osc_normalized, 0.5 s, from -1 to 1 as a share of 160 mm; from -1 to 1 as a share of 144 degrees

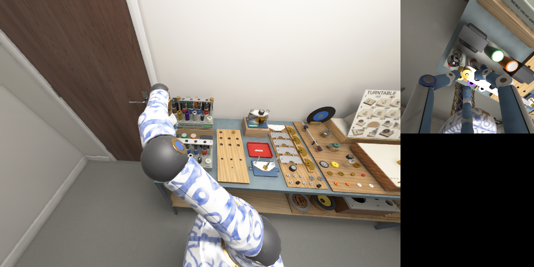R 477 337 1080, 1 0 -100, 3 -100 0, 32, tips 0 -24 147, 20 12 147, -21 12 147. Base. Head 3 48. Camera 19 156 1613, 67 4 -74, 5 -100 0

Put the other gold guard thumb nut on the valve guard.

[0.155, -0.501, -0.018, 0.001, -0.001, 0.114, 0.52, 0.000, -0.006, 0.000, 0.007, 0.007, 0.000, -0.007, 0.008, -0.001, 0.000, 0.000, 0.000, 0.000, 0.000]
